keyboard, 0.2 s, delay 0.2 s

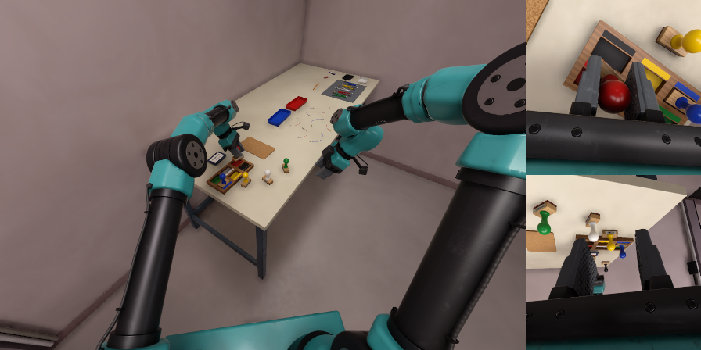R 215 522 534, -48 87 8, -15 0 -99, 43. L -110 601 732, 49 86 -11, -20 -1 -98, 26. Camera 703, 0 72 70, 100 0 0

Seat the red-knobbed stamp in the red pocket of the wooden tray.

L> a3 f12 w5 q3 x14
